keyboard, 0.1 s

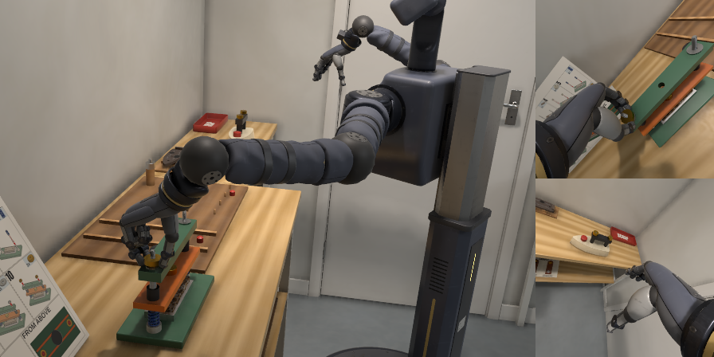R 238 342 2043, 0 100 0, -77 0 63, 96, tips 15 -12 123, 21 106 124, 4 106 125, -13 107 122, -28 104 102. L -169 461 868, 0 100 -1, 91 0 -41, 22, tips 17 -26 124, 23 -63 126, 6 -63 126, -10 -43 56, -22 -42 51. Base. Camera 621, 2 33 94, 100 -6 0

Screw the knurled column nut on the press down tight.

L> x2 thumb 1 4 1 index 0 -2 1 middle 0 -2 1
